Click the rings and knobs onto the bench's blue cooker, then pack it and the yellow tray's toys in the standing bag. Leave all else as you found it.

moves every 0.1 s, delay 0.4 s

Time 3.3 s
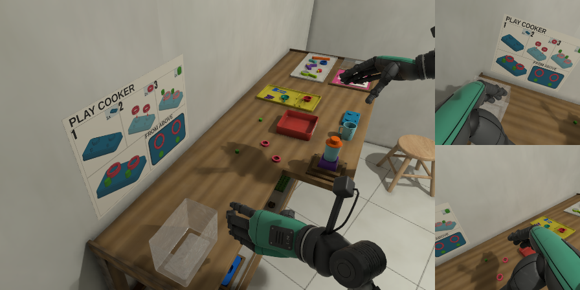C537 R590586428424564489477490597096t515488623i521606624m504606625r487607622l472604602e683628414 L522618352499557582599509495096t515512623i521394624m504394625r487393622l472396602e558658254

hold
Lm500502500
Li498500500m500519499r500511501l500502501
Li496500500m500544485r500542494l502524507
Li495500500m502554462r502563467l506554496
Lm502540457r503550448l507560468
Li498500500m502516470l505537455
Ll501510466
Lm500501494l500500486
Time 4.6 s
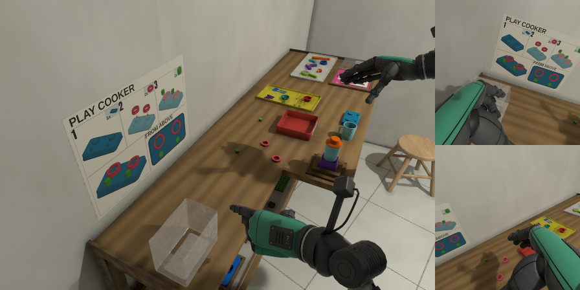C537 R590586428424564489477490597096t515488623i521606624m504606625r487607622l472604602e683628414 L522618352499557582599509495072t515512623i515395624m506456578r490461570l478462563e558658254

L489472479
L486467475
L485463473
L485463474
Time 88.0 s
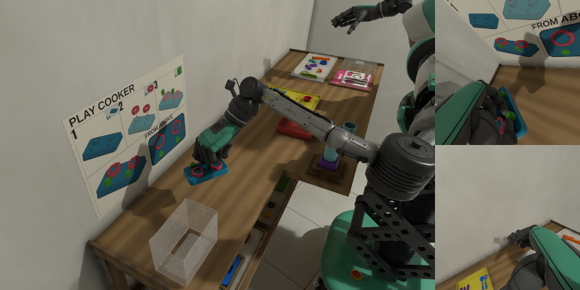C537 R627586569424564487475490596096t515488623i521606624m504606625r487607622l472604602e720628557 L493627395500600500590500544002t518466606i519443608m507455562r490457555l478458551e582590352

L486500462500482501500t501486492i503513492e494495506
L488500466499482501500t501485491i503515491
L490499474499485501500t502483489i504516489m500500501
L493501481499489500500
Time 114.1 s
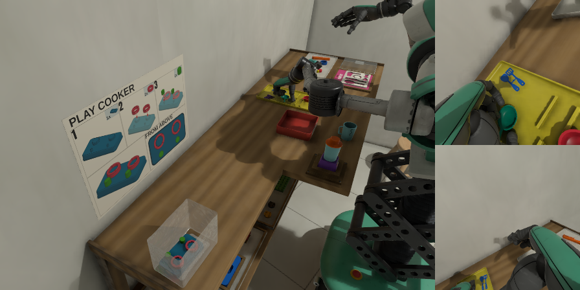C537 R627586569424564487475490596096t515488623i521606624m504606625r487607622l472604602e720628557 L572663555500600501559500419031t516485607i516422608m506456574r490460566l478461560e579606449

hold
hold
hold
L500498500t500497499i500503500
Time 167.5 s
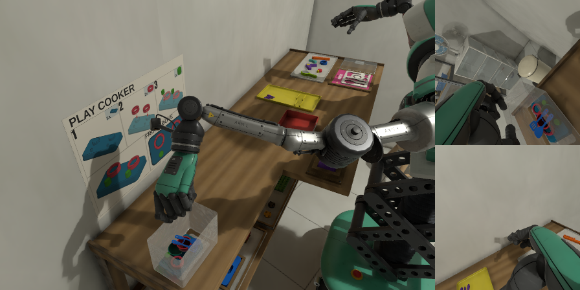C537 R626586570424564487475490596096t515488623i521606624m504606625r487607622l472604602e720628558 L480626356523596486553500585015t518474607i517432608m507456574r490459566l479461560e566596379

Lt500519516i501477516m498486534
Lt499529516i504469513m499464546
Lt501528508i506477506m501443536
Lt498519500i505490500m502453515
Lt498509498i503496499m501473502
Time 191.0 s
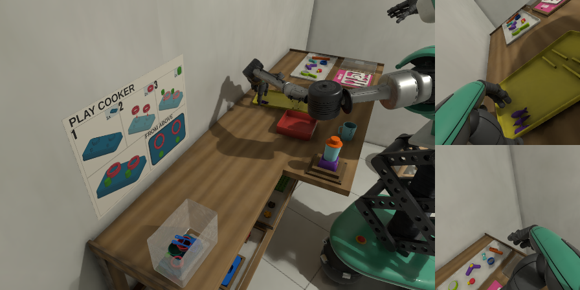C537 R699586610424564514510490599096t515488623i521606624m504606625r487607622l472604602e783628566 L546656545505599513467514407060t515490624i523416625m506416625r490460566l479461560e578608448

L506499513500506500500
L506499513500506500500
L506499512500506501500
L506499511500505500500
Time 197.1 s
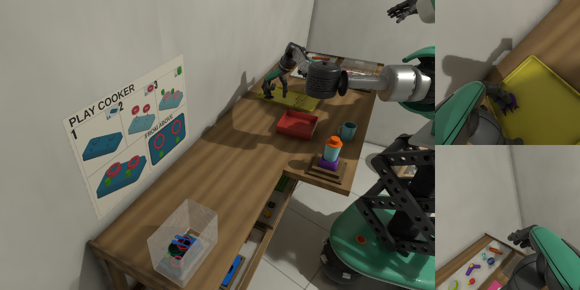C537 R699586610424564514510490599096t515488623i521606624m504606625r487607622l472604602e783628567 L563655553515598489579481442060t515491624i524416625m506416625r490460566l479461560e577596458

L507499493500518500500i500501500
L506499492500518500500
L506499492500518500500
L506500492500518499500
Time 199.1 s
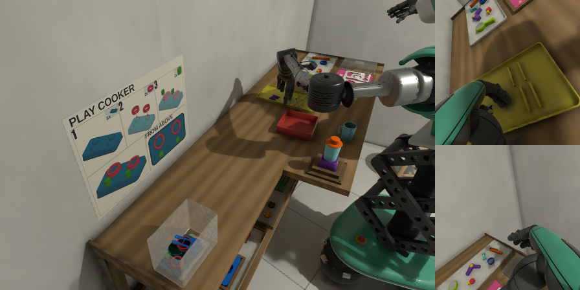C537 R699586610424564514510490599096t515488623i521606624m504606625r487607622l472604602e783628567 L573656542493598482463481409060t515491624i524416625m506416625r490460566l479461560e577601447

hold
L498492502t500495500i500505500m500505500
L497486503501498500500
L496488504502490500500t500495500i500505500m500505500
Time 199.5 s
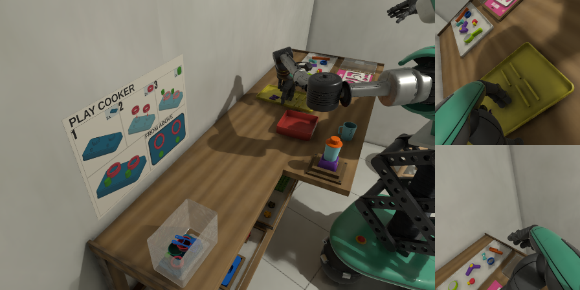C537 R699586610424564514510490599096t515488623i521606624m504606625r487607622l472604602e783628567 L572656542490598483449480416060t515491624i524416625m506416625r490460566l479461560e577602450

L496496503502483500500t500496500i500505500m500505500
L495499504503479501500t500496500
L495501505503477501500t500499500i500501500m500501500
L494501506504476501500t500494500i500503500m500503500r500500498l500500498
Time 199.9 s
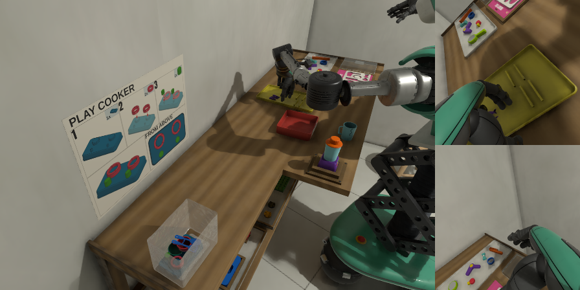C537 R699586610424564514510490599096t515488623i521606624m504606625r487607622l472604602e783628567 L571652543490598484451481415052t515487624i524420625m506420625r490460566l479461560e577601450

L493501506504476501500t500499500i500501500m500501500r500500499l500500499
L493501506504477501500t500495500i500503500m500503500r500500499e500496496
L493501507503477501500t500501500i500499500m500499500r500500501l500500501
L493501507503477501500
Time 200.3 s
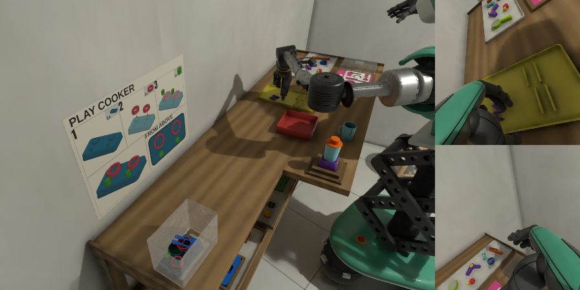C537 R699586610424564514510490599096t515488623i521606624m504606625r487607622l472604602e783628567 L569652545495599486481485403045t515483624i524424625m506424625r490460566l479461560e577600447

L494501506504477501500
L493501506504476501500
L493501506504476501500
L493501507503477501500
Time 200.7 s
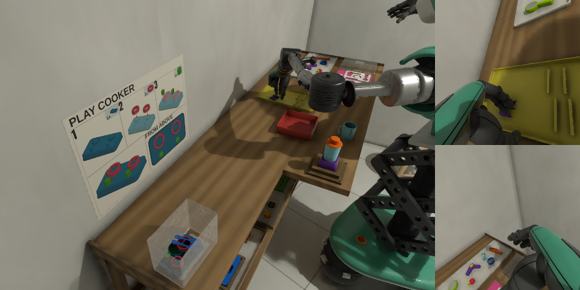C537 R699586610424564514510490599096t515488623i521606624m504606625r487607622l472604602e783628567 L566652549498599490516490402040t515480625i524426625m506426625r490460566l478461559e577599445

L494501507503477501500
L494501506503479501500e500500510
L495501505503482501500e500498510
L496500503502486501500
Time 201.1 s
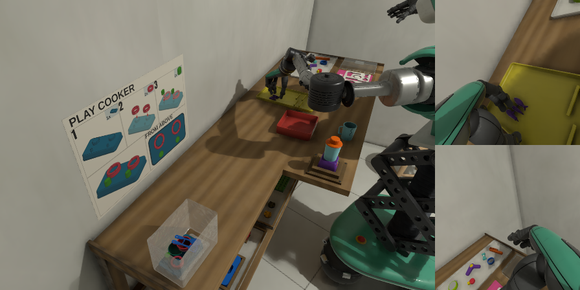C537 R699586609424564514510490599096t515488623i521606624m504606625r487607622l472604602e783628567 L563653552500600496553496415042t515482624i524425625m506425625r490460566l478461560e577600448

L498501502501490500500
L498500501501494500500
hold
hold
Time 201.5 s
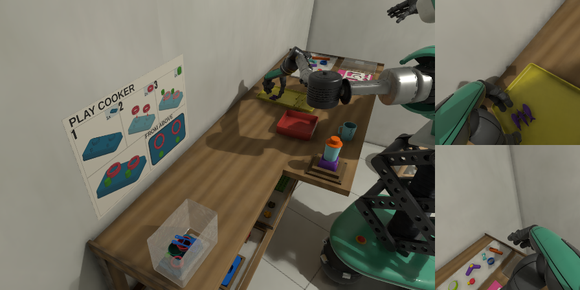C537 R699586610424564514510490599096t515488623i521606624m504606625r487607622l472604602e783628566 L561654554500600500574500432042t515482624i524425625m506425625r490460566l478461560e577600452

hold
hold
L501500500
L501501501
L502502501499499500500
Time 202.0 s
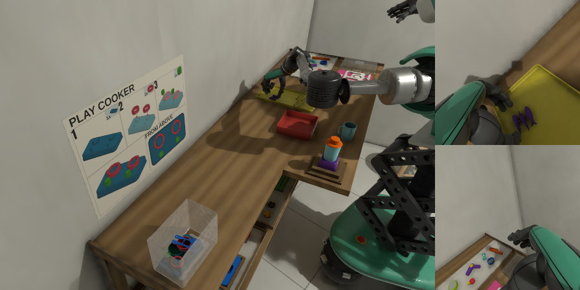C537 R699586610424564514510490599096t515488623i521606624m504606625r487607622l472604602e783628566 L560654555500600501577501436042t515482624i524425625m506425625r490460566l478461560e577601452

L503502502499498500500
L503503502500498500500
L502504502500498500500
L502504501
L502504501
L501504500
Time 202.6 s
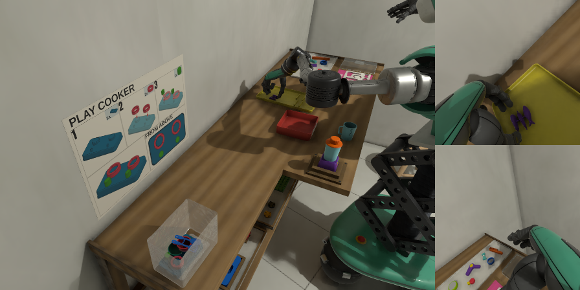C537 R699586610424564514510490599096t515488623i521606624m504606625r487607622l472604602e783628566 L561655555500600500578500438042t515482624i524425625m506425625r490460566l478461560e577601454

L501504500
L501504500
L500505500
L500504500
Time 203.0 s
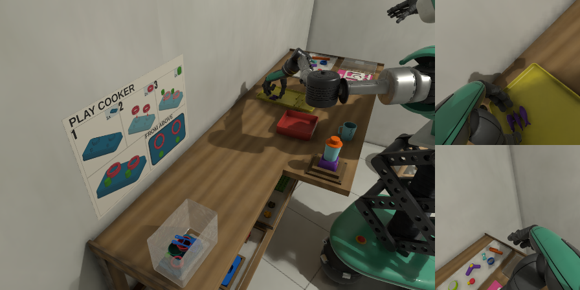C537 R699586610424564514510490599096t515488623i521606624m504606625r487607622l472604602e783628566 L562657556500600500579500439042t515482624i524425625m506425625r490460566l478461560e577602455

L500499500
hold
L500500500
hold
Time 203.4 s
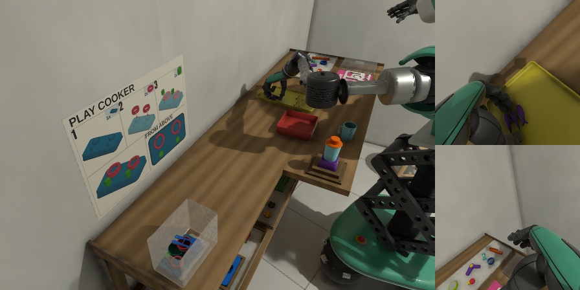C537 R699586610424564514510490599096t515488623i521606624m504606625r487607622l472604602e783628566 L562658556500600500579500439042t515482624i524425625m506425625r490460566l478461560e578602455

hold
hold
Lt500496500i500503500m500503500
L500499500t500491500i500509500m500509500
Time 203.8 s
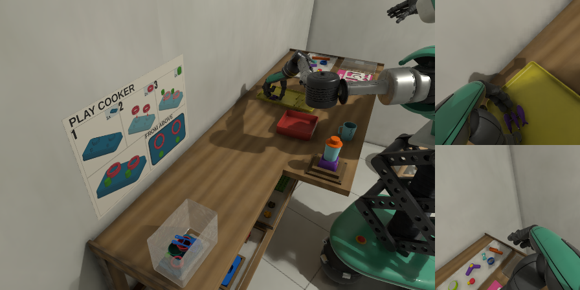C537 R699586610424564514510490599096t515488623i521606624m504606625r487607622l472604602e783628566 L562658556500600500579500439042t515482624i524425625m506425625r490460566l478461560e578602455

Lt500488500i500512500m500512500
Lt500489500i500512500m500511500
Lt500497499i500501499m500501499r500500499l501500499
Lt500496499i500501499m500502499r500500497l501500498
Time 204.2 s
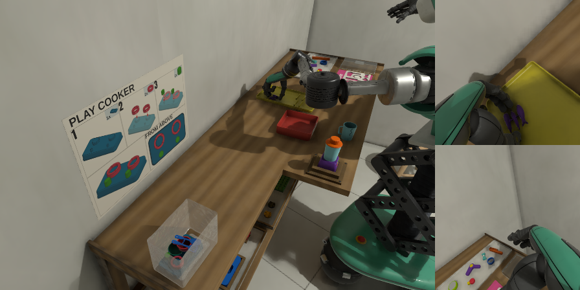C537 R699586610424564514510490599096t515488623i521606624m504606625r487607622l472604602e783628566 L562658556500600500579500439039t515480624i524426625m506426625r490460566l478461560e578602455

Lt500496499i500501500l501500497
Lm500503500r500500497
Ll500500498
Lr499499498l500499498
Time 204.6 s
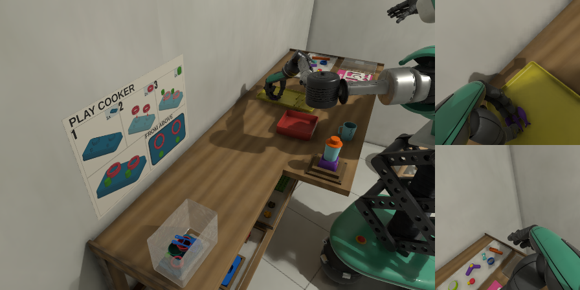C537 R699586610424564514510490599096t515488623i521606624m504606625r487607622l472604602e783628566 L562658556500600500579500439018t516469624i524436625m506436625r490460565l479461559e578602455

Li500501500m500501500
Lt500499500
Lm500501500
Lt500498500i500501500
Lm500502500
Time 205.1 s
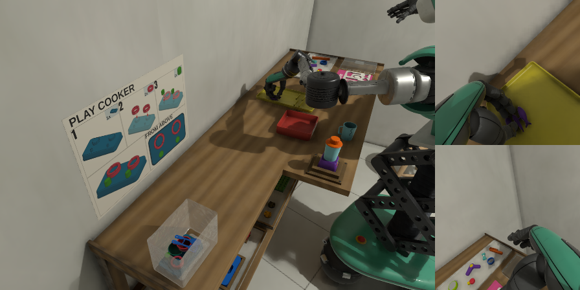C537 R699586610424564514510490599096t515488623i521606624m504606625r487607622l472604602e783628566 L562658556500600500579500439013t516466624i524438625m506438625r490459561l479460555e578602455

Li500501500
Li500502500
hold
L500500500500504500500i500501500
L501500500500509500500m500502500
L501500500500513499500m500501500r500500501l500500501
L502500500500517499500t499500500l500501501
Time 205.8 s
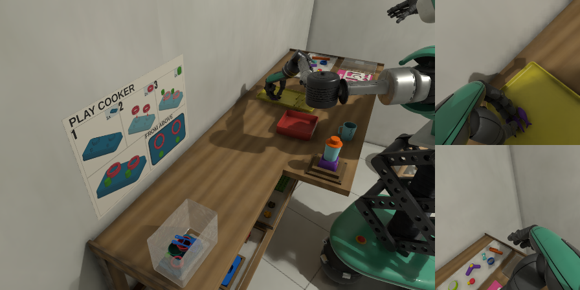C537 R699586610424564514510490599096t515488623i521606624m504606625r487607622l472604602e783628566 L562658556500600500579500439010t516465624i524440625m506440625r490459561l479460555e578602455

L503500499500519500500r500500502l500501502
L504500499500519500500t499501500i500499500m500499500
L505500499500519500500m500501500
L505500499500519500500m500499500r500500501l501500501
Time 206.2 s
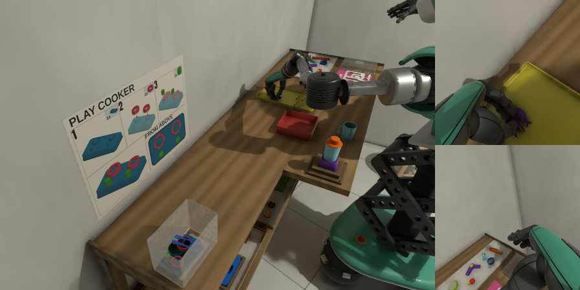C537 R699586610424564514510490599096t515488623i521606624m504606625r487607622l472604602e783628566 L562658556500600499569499428009t516464624i524441625m506441625r490459562l478460556e577602452

L505499498501518500500
L506499498501518499500
L507500498500519499500r500500501e500497497
L507500498500519500500t500502501r500500502l500500502
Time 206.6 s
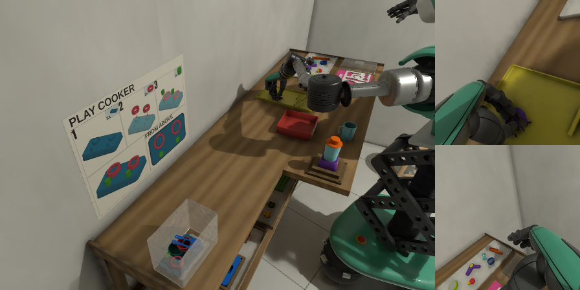C537 R699586610424564514510490599096t515488623i521606624m504606625r487607622l472604602e783628566 L564658556500600499545499411009t515465624i524441625m506441625r490459563l478461557e577602449

L507499498500519500500
L506500498500515500500
hold
Lt500501500
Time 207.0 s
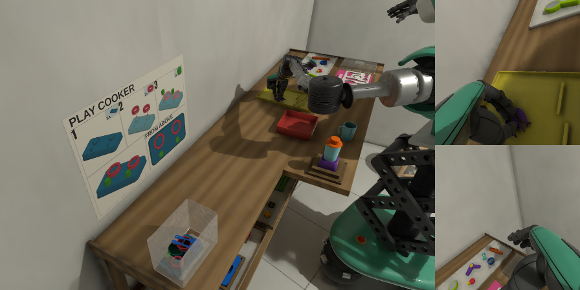C537 R699586610424564514510490599096t515488623i521606624m504606625r487607622l472604602e783628566 L567658555500600499519500402010t515465624i524440625m506440625r490459564l479461558e577602447

hold
L501500500500502500500
L502500500500505500500
L503499499500509500500
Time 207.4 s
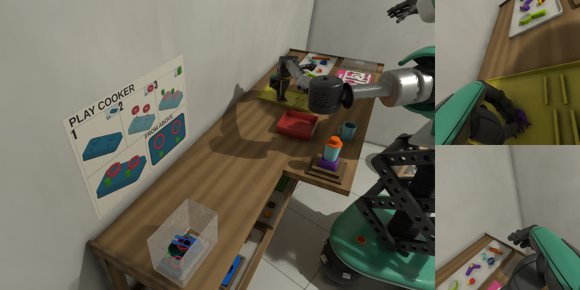C537 R699586610424564514510490599096t515488623i521606624m504606625r487607622l472604602e783628566 L569658554499600500502500400012t515467624i524440625m506440625r490459566l479461560e577602447

L504499498500514500500
L506500497500517500500
L507500497500517500500
L508499497500517500500
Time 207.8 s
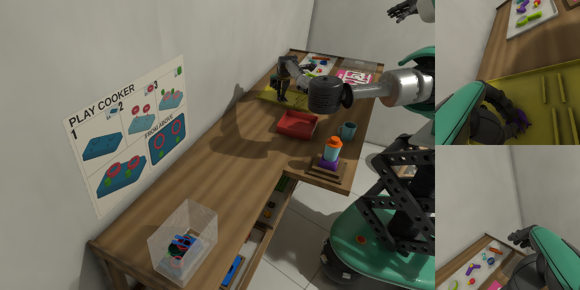C537 R699586610424564514510490599096t515488623i521606624m504606625r487607622l472604602e783628566 L570657554499600500495500400012t515467624i524440625m506440625r490459566l479461560e577603447

L508500496500517499500
L508500495500517499500
L508499496501518500500
L508500496500518500500t500499500
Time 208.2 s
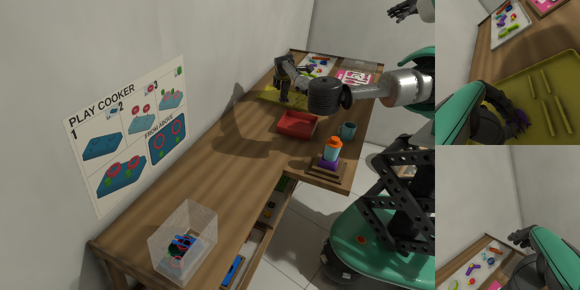C537 R699586610424564514510490599096t515488623i521606624m504606625r487607622l472604602e783628566 L572657553499600500470499405012t515467624i524440625m506440625r490459566l479461560e578604449

L508500496500517500500
L506500497500516500500e500499509
L504499498500513499500
L502499499500508499500
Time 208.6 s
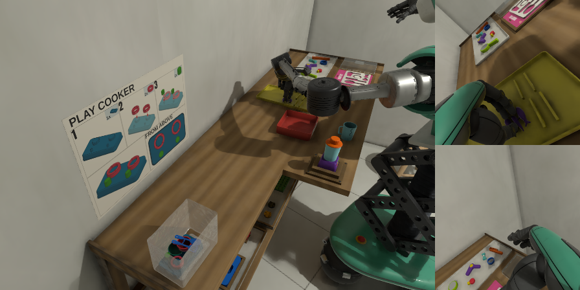C537 R699586610424564514510490599096t515488623i521606624m504606625r487607622l472604602e783628566 L576657551499600501446500416012t515467624i524440625m506440625r490459566l479461560e578606451

hold
hold
L501493499499500501500t500502500i500498500m500498500
L501486499499499501500t500508500i500492500m500493500
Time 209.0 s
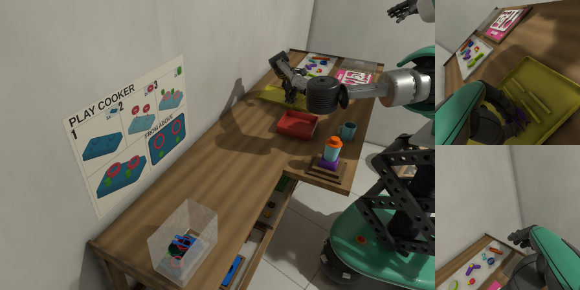C537 R699586610424564514510490599096t515488623i521606624m504606625r487607622l472604602e783628566 L578657550500600501431500428011t515466624i524440625m506440625r490459566l479461560e578606454

L501488499499492500500t500513500i500487500m500488500
L501494499498484500500t500516500i500484500m500484500
L501498499497479500500t500517500i500483500m500483500
L500499500497476500500t500512500
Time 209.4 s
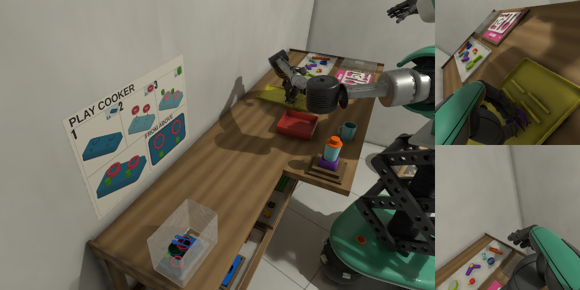C537 R699586610424564514510490599096t515488623i521606624m504606625r487607622l472604602e783628566 L578656550499600500431499428014t515467624i524439625m506439625r490459566l479461560e578606454

L500499500497475500500
L501498500497475500500e499490491
L501499500497475501500
L500499499497475501500
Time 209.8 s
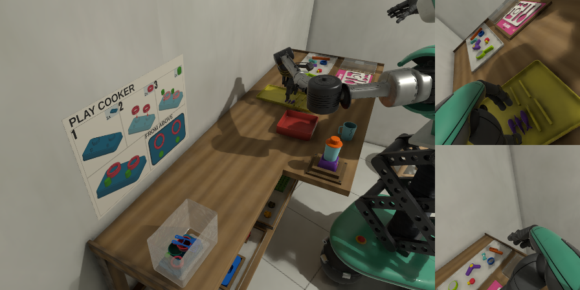C537 R699586610424564514510490599096t515488623i521606624m504606625r487607622l472604602e783628566 L578653550500600496455496411056t515488625i524418625m506418625r490459566l479461560e578603449

L500499499497475500500
L501499499497475500500
L501499500497475500500
L500499500497475500500
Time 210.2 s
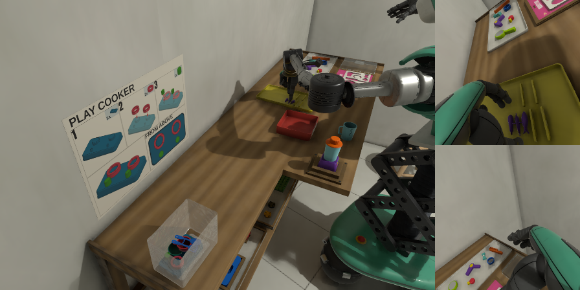C537 R699586610424564514510490599096t515488623i521606624m504606625r487607622l472604602e783628567 L578653549501600492491492401060t515490625i524416625m506416625r490459566l479461560e577600446

L500500500496475500500
L501500499496475501500
L501500499496475501500e500495511
L501500499497475500500
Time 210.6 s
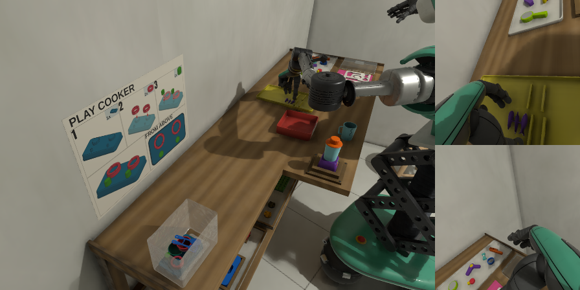C537 R699586610424564514510490599096t515488623i521606624m504606625r487607622l472604602e783628567 L579653549505599489523488403060t515490625i524416625m506416625r490459566l479461560e577599446

L500499500497474500500
L500501499496475500500
L500499500497478501500
L501499500497481501500
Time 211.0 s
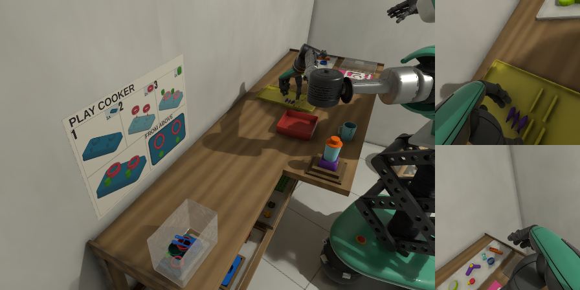C537 R699586610424564514510490599096t515488623i521606624m504606625r487607622l472604602e783628566 L579653549509599487557484419060t515490625i524416625m506416625r490459566l479461560e577598450

L501500499498485500500e500496511
L500500499498489500500
L500500499499494500500
L500499500
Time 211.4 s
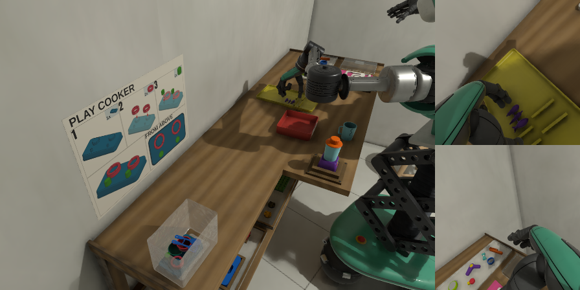C537 R699586610424564514510490599096t515488623i521606624m504606625r487607622l472604602e783628566 L579653548513598487581481445060t515490625i524416625m506416625r490459566l479461560e577598456

hold
hold
hold
L501502501
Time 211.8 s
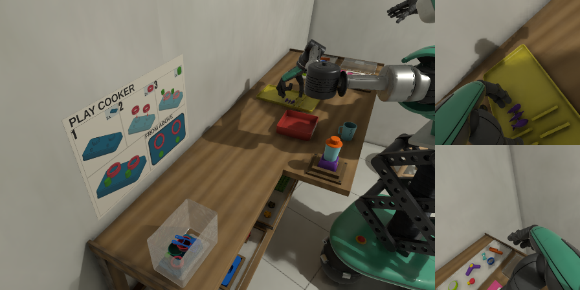C537 R699586610424564514510490599096t515488623i521606624m504606625r487607622l472604602e783628567 L579653548516598487588480457060t515490625i524416625m506416625r490459566l479461560e578597459

L501503502
L501504502
L501504501500500501500
L501504501
L501504501
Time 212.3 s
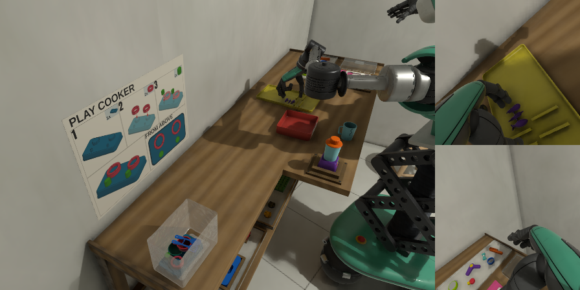C537 R699586610424564514510490599096t515488623i521606624m504606625r487607622l472604602e783628566 L580653549516598487588480457060t515490625i524416625m506416625r490459566l479461560e578597459

L500504500
L500504500
L500504500
L500504500
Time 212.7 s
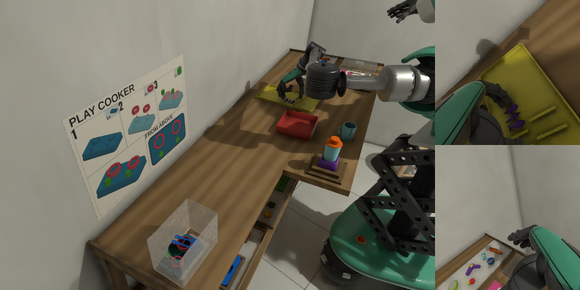C537 R699586610424564514510490599096t515488623i521606624m504606625r487607622l472604602e783628566 L580655549515598487588481457060t515490625i524416625m506416625r490459566l479461560e578598460

L500499500
hold
L500500500
hold
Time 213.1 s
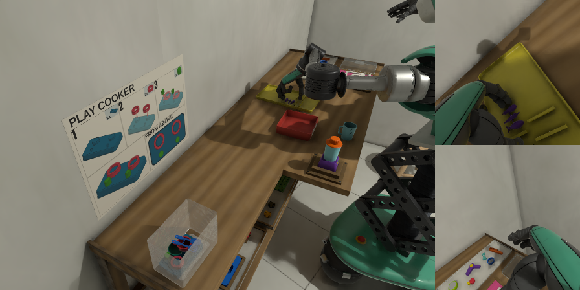C537 R699586609424564514510490599096t515488623i521606624m504606625r487607622l472604602e783628566 L580656549514598487588482457059t515490625i523417625m506416625r490459566l479461560e578598460

hold
hold
L503499498
L505499496500501500500
L506499496
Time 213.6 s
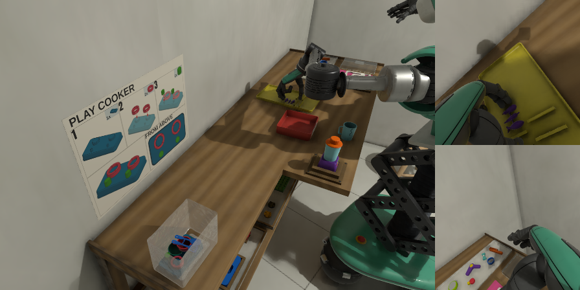C537 R699586610424564514510490599096t515488623i521606624m504606625r487607622l472604602e783628566 L580656549515598487588481457060t515490625i524416625m506416625r490459566l479461560e578598461

L506499496500502500500
L503499495500510500500
L499500494500518499500
L497501494500521499500
L498501494500520500500
